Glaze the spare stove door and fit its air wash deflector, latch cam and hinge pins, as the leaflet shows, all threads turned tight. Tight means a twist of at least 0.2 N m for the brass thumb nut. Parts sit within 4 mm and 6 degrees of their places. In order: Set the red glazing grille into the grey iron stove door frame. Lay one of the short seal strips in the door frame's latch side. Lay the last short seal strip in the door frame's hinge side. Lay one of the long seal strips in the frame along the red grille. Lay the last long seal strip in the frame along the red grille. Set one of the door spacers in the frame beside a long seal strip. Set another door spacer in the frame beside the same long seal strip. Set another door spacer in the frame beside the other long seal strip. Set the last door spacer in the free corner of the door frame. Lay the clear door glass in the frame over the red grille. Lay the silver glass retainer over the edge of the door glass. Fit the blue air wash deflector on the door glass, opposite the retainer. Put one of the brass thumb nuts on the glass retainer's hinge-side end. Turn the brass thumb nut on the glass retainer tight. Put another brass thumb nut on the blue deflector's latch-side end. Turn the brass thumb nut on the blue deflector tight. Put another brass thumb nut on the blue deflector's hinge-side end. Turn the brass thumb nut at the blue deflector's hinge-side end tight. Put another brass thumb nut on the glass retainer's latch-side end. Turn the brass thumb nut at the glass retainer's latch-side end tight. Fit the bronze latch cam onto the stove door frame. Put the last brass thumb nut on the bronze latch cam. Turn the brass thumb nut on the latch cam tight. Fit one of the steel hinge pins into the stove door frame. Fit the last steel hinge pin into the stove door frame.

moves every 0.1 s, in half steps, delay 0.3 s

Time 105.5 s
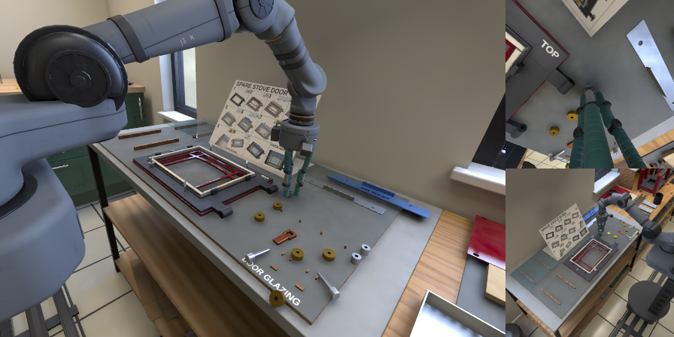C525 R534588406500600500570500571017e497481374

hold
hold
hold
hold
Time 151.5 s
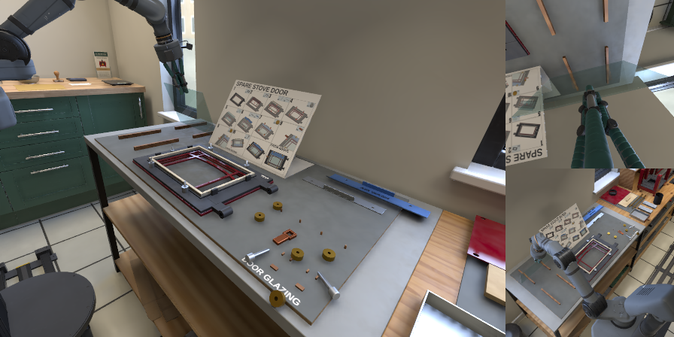C525 R426543534524594525405517527009e364460479

R489472487502500498500
R480458478504500496500
R468454465505500493500
R454460442505500493500
R446472425505500493500
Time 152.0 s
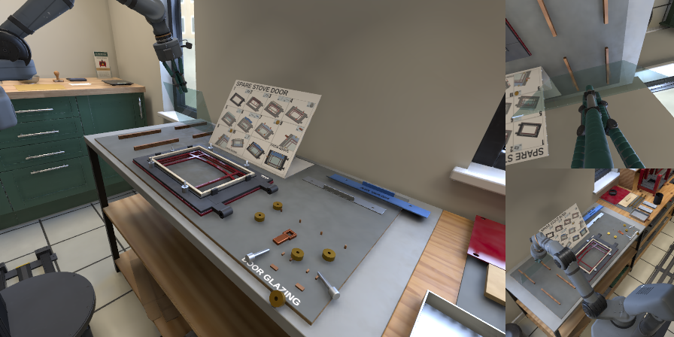C525 R425540532524594525405517527009e361457476

R447482411506502495500
R456488404506502495500
R478496400507500493500
R499504398509500489500
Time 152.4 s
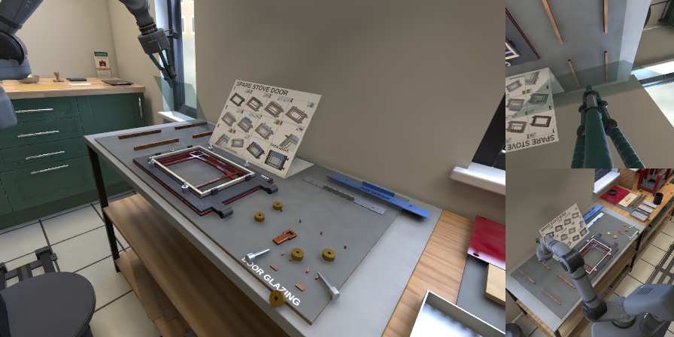C525 R415534519529591530406521528009e345446464

R521512395511500489500
R534516396511502487500
R544518401511502487500
R548520401511502487500e537516466
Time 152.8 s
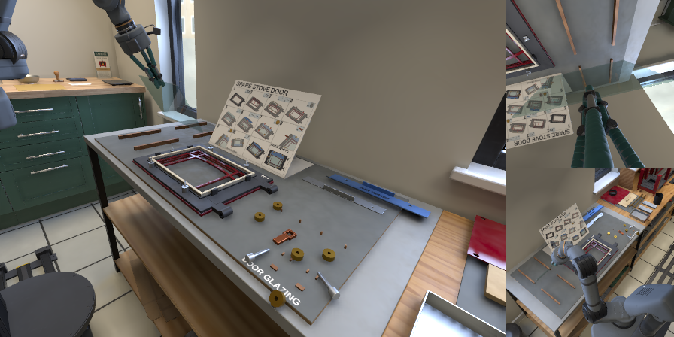C525 R412534498535586538408525529009e339441453

R548520403511500487500
R548518403511502485500
R549516407511504485500
R549516407512502485500
